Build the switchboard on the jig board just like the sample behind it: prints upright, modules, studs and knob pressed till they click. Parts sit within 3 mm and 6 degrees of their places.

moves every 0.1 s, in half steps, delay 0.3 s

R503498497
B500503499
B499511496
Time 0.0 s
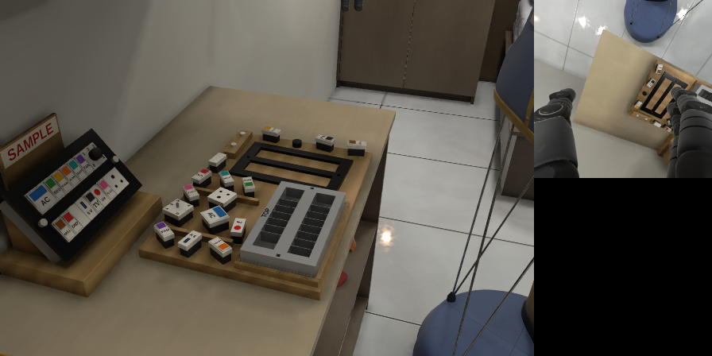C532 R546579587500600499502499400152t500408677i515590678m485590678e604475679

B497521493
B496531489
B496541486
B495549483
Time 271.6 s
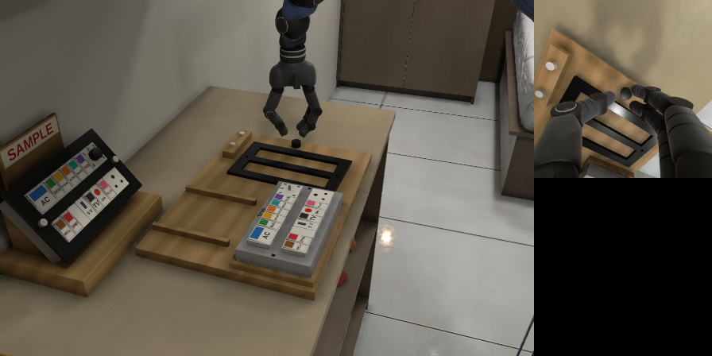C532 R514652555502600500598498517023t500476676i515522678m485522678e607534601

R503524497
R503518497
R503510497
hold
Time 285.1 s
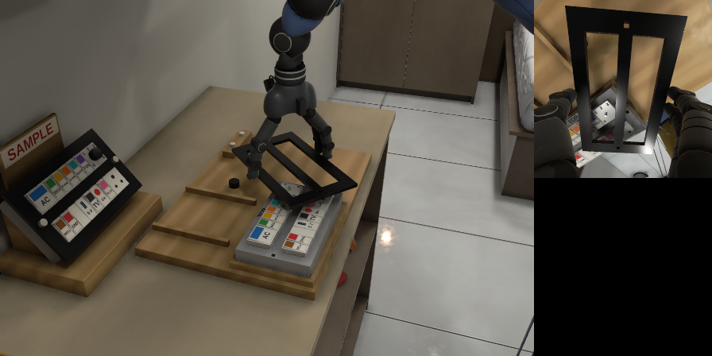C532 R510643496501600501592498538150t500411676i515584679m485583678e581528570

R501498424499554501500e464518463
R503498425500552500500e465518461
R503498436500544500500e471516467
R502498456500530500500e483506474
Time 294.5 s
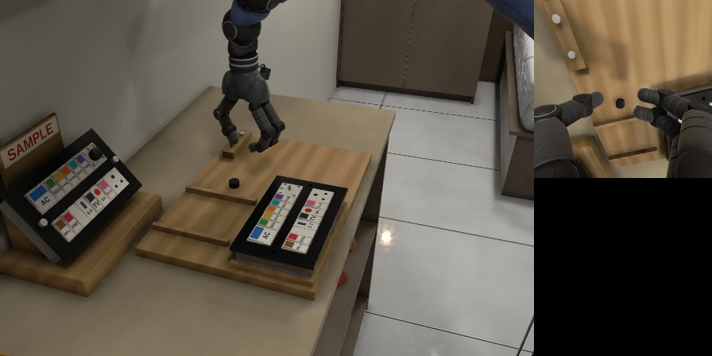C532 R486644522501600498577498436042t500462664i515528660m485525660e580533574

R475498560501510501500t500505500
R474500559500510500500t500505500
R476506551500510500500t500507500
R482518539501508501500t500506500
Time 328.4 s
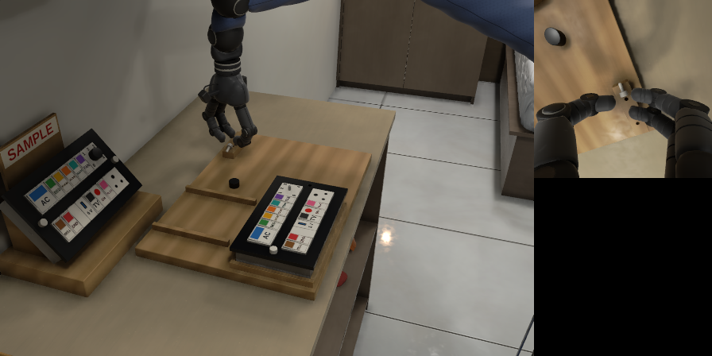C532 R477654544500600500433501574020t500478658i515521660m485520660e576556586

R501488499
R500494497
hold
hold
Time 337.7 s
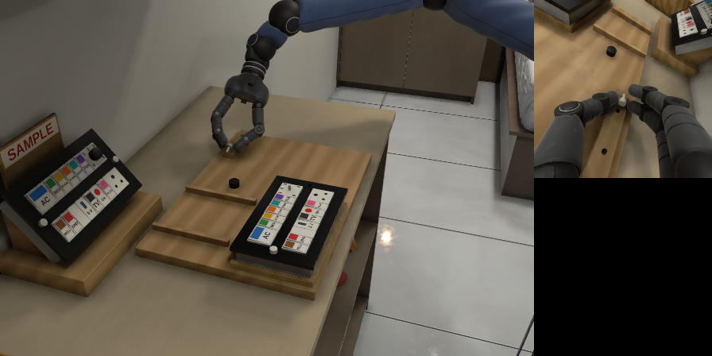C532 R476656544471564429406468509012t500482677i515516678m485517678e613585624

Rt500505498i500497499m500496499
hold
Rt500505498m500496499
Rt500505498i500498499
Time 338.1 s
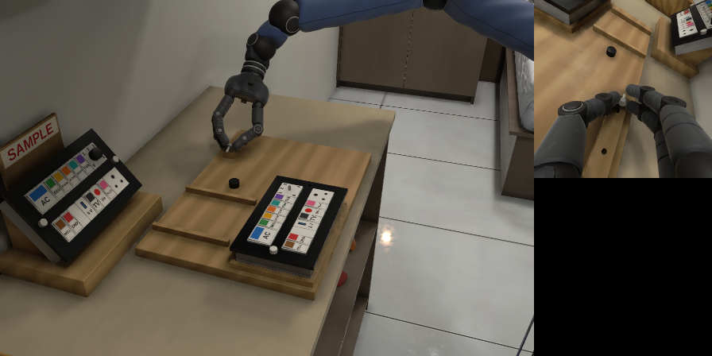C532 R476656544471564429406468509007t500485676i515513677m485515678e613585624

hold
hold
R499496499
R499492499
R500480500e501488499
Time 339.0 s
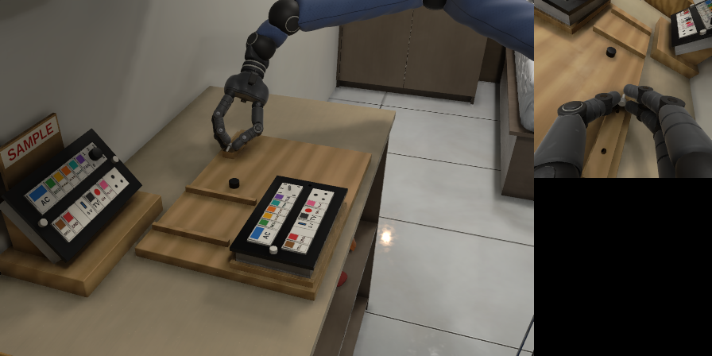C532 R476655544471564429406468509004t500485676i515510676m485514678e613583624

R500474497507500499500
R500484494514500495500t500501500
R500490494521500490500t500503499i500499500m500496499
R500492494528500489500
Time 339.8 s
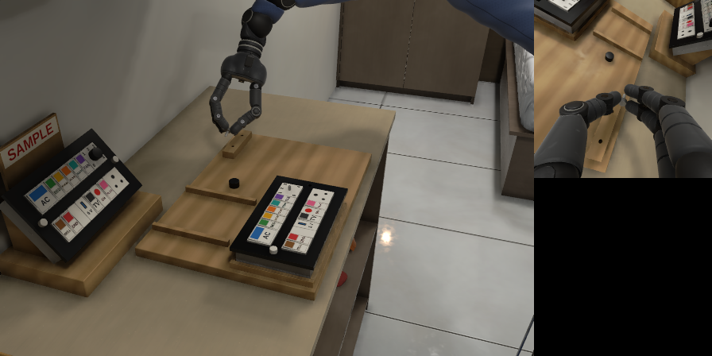C532 R476645544475576440404472505004t500486677i515511677m485515678e609571618

R500494494537500486500t500505499i500498500m500494498e442430423
R500496494538500485500
R502494493537500484500
R500496492536500485500t500503499m500495499
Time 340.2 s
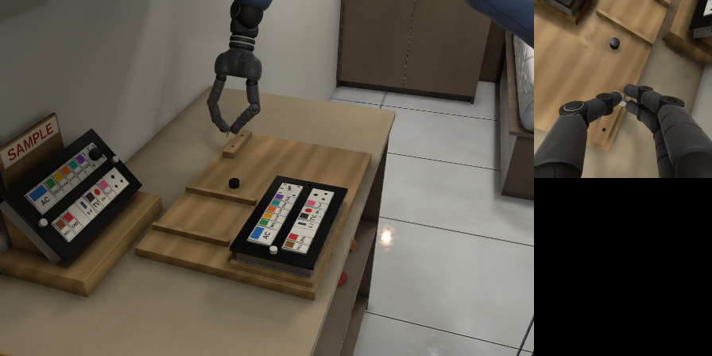C532 R476645544484590460402482499003t500486676i515510677m485515678e598556606

R500498494533500488500t500502499i500501500m500496499
R501498496527500491500t500501499i500502500
R501496496519498493500
R501494496510498496500i500502501m500497499
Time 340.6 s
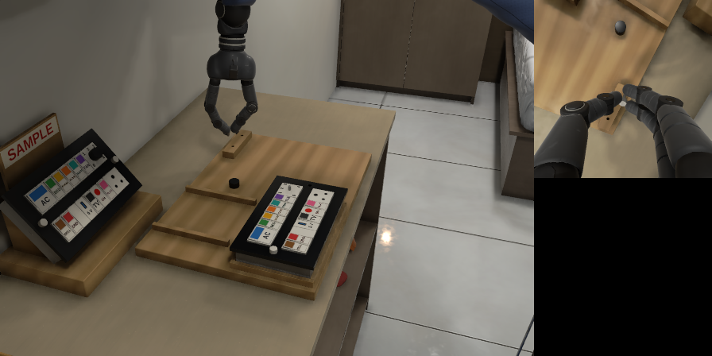C532 R476644544495599485400494496002t500487677i515508677m485515678e586543588

R503492494504496499500t500501500
R512488489500480500500m500496498
R520486478497462500500t500502499e510486499
R530490465494436503500t500502499e520480506
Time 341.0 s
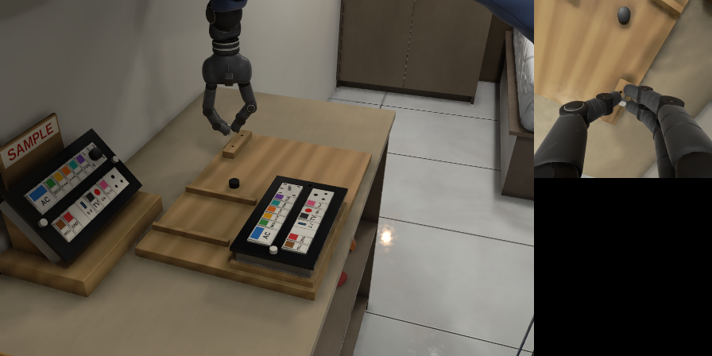C532 R476644544500600499400500495004t500486676i515510677m485515679e580538578

R539496454491416506500m500498499e525482515
R545496451490406507500m500497499e528484520
R546496450489402508500t500503499i500499499m500496499e528484517
R545496448488400511500e528484517
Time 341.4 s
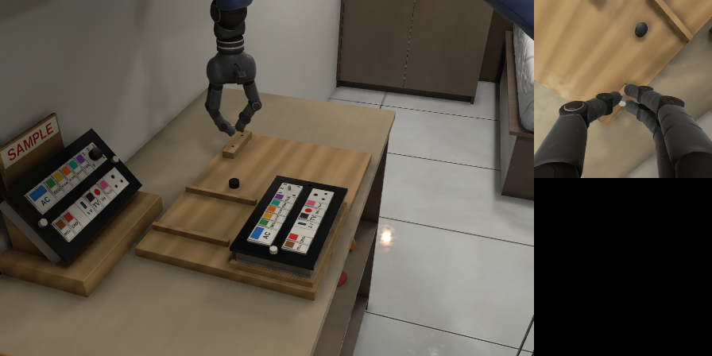C532 R479642539499600497406498466004t500486677i515511678m485514678e583534578

R548498448490400513500m500495498e528486517
R548496448490400515500e527486516
R546498447490400515500e525488515
R545496448490402518500t500503499i500499500e525488515
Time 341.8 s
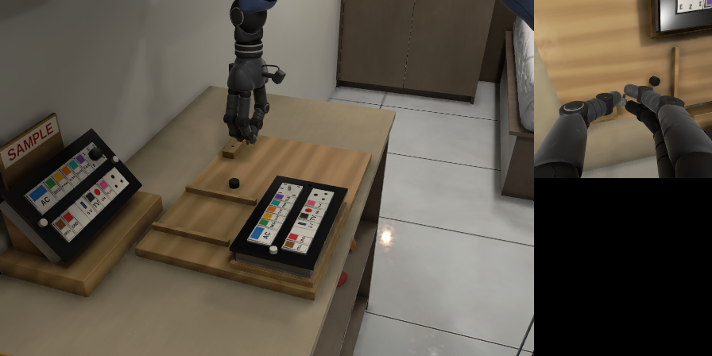C532 R489642528498599489454489412004t500486677i515510677m485515678e590529582

R546498450490402521500t500504499e525490515
R546496450490402524500m500495498e527490513
R545498448491404525500e524490510
R545498448492404527500t500503499m500496499e521492510
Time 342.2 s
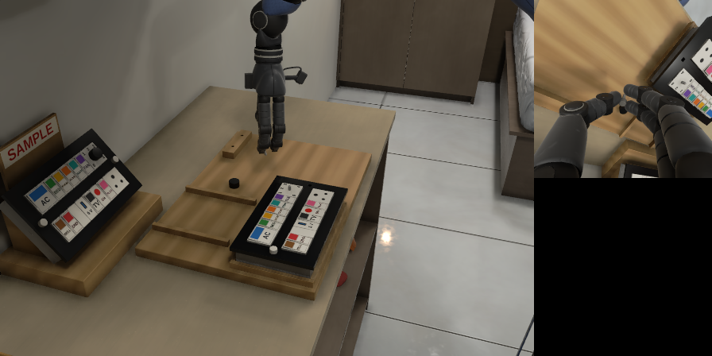C532 R499642517497598481529482406004t500486677i515510677m485514678e597525584

R546498447492404530500t500502499i500501500e520500517
R545498448491406531500t500501499m500497499e511540545
R543496453491412531500i500502501e500578566
R535498464494430525500e499564551
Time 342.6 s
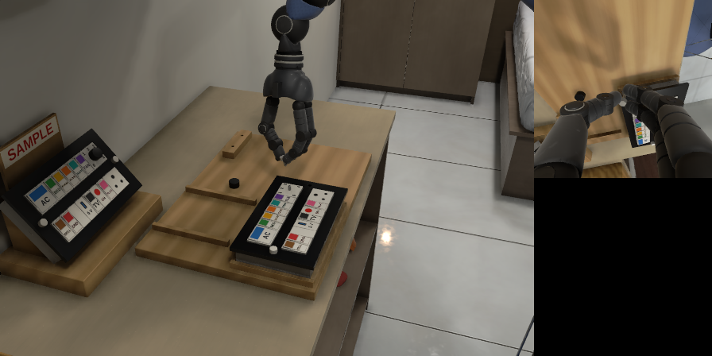C532 R509642506496596472588490453003t500487677i515509677m485515678e603521586

R525500474495448518500t500503499i500500501m500495498e502526523
R514504480497470511500t500504499i500498499m500494498
R507510490499490504500
R503512497t500503499i500499499m500496499
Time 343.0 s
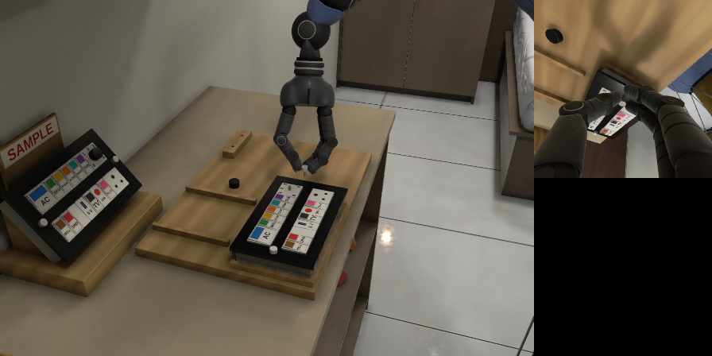C532 R518642495495593464597513520004t500486677i515511678m485515678e604531596

R501508499t500502499i500501500
hold
Rm500496499
hold
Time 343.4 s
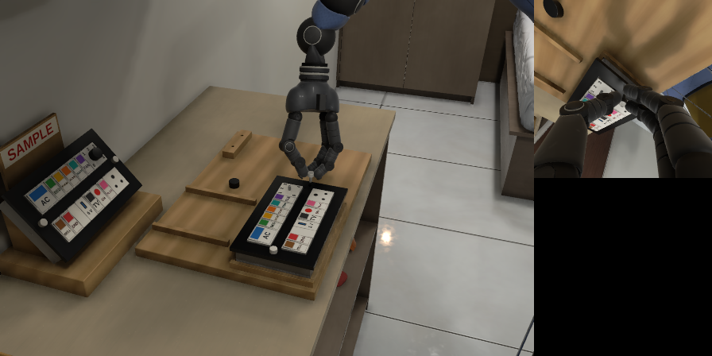C532 R519645493495593463595516528003t500486677i515509677m485515678e604532596

Rm500495498
hold
hold
hold
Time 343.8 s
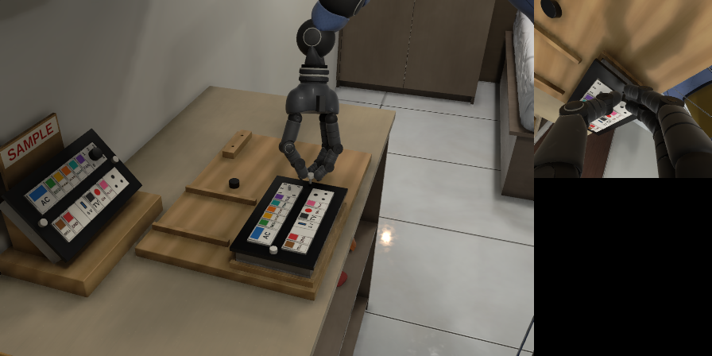C532 R519645493495593463595516528004t500486677i515510677m485515679e604532597

hold
R499498499
R499498499497498500500
R501500499
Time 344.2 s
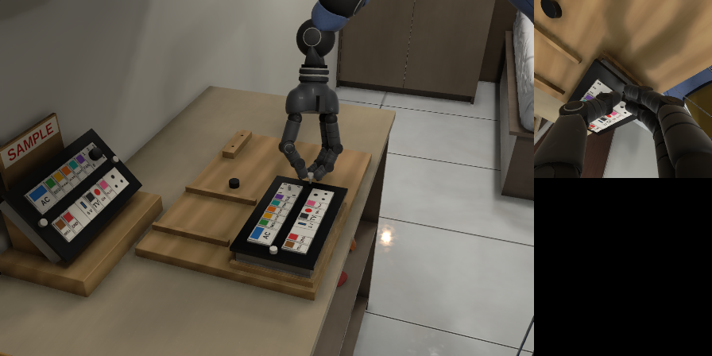C532 R519645493495593463595516528004t500486677i515510677m485514678e604532597

R501504499500500500500
R501506499
R501508499
R501510499
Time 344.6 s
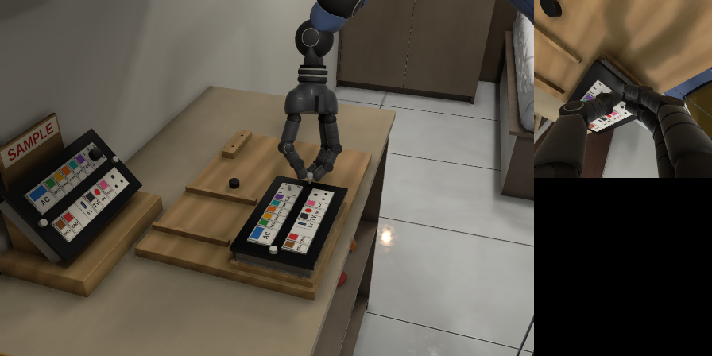C532 R519646494495592461594517528004t500486677i515510677m485514678e604533597

hold
R501502499
R500502497t500503499
Rt500504499m500495498
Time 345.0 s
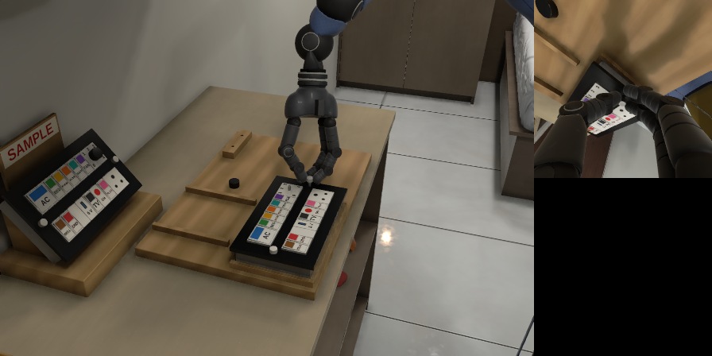C532 R519648494495592462594516528003t500486677i515509676m485514678e603534597

Ri500501501m500494498
Rt500505498i500500501
Rt500504498m500495498
R503500497t500501499i500500501m500498499
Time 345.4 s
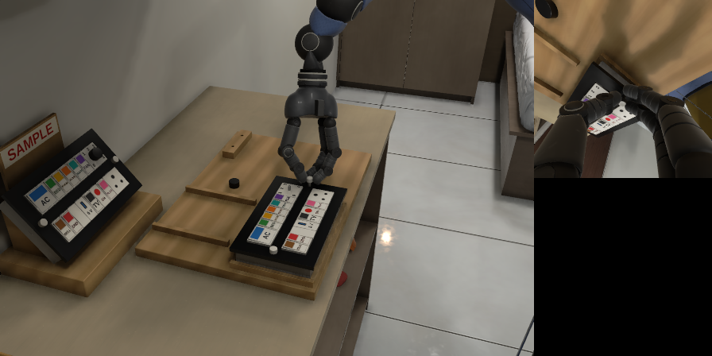C532 R519648494495592462595516528003t500486677i515509676m485514678e603534597

R501498496t500499500i500501500m500501500
Rt500497500i500503500m500502500
Rt500496500i500505500m500503500
Rt500495500i500506500m500504500
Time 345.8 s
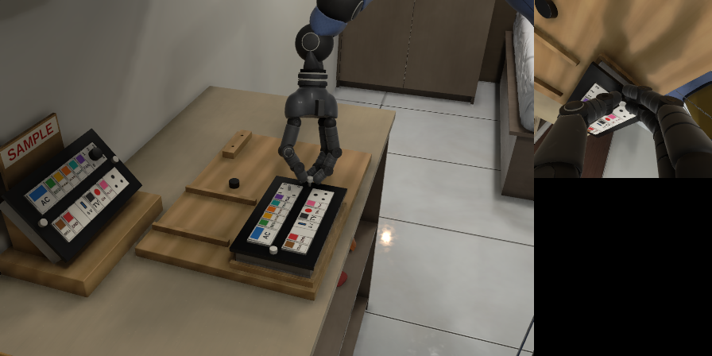C532 R519648494495592462595516528003t500486676i515508676m485515678e603534597

Rt500493500i500511502m500506500
R501496499i500511502m500504500
Ri500507502
R501490499
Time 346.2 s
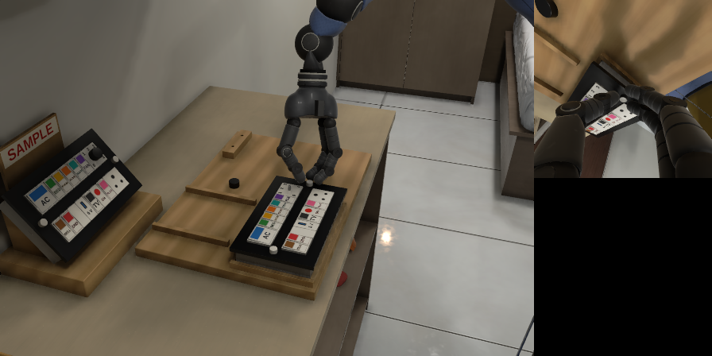C532 R519648493495592462595516528012t500481677i515513676m485518678e603534597

R503484500
R503476500506500500500
R503472497514500497500e494460465
R503476492526500498500e477440433
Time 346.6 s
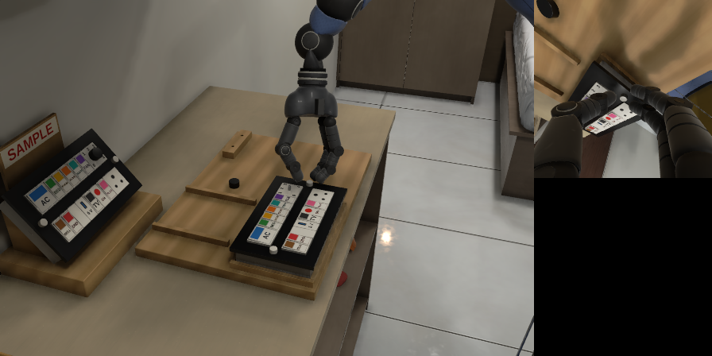C532 R519647494495592462595516528022t500477677i515522678m485521678e603534597

R504484487533500496500e465432409
R504488487537500495500
R504488490537500495500
R504490490528500498500
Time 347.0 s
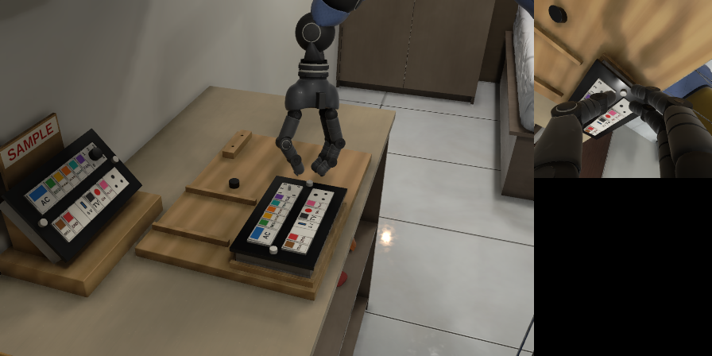C532 R519642493497597477595510530022t500477677i515522678m485521678e600522584

R504494493521500499500
R503496497
hold
hold
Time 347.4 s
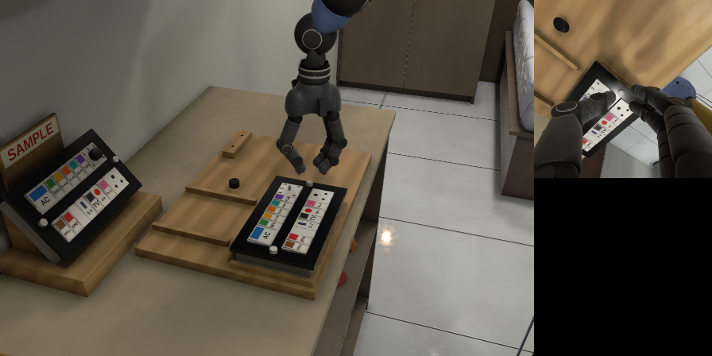C532 R520640492499600497595502531022t500477677i515522678m485521678e595513569

hold
hold
R501498496
R501498496
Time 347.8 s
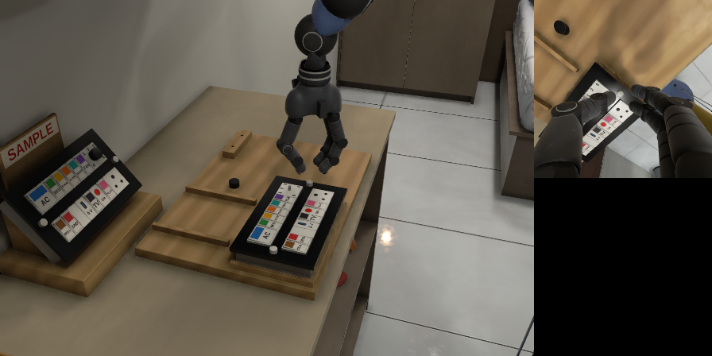C532 R520640492500600500595500531022t500477677i515522678m485521678e594511565

hold
hold
R503504497
R503512497
R504516499
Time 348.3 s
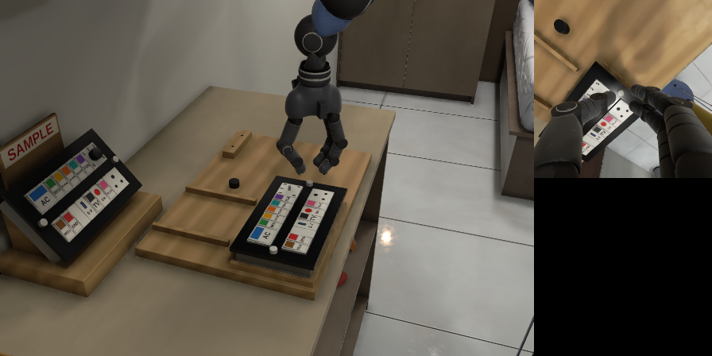C532 R520640492500600500595500531022t500477677i515522678m485521678e593511565

R507514499e486526517
R518506499e488534531
R527500499e498522527
R524498499e504508516
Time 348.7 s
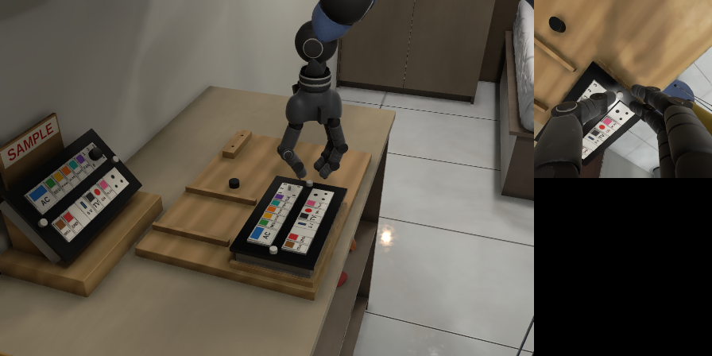C532 R521643492500600500595500531022t500477677i515522678m485521678e592512565

R518498499e504504507
R511502497e499506504
R504506499
R500506497
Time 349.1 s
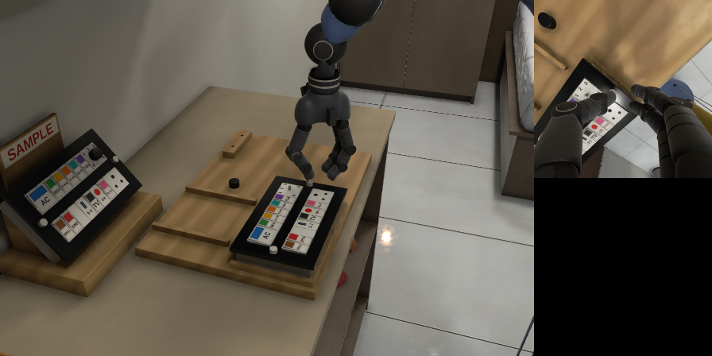C532 R525644492500600500595501531022t500477677i515522678m485521678e592516570

R500508497
R500520497
R499532499
R500534497t500497502
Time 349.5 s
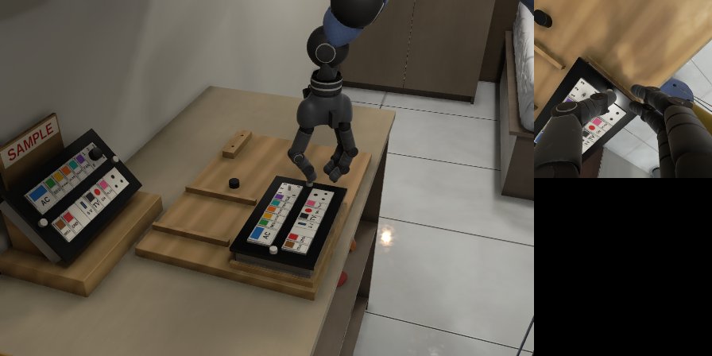C532 R526646492499600500595501531021t500478676i515522678m485521678e592517571

R504534499t500495504
R506532500t500492505
R507528502t500491506
R508516500t500489507
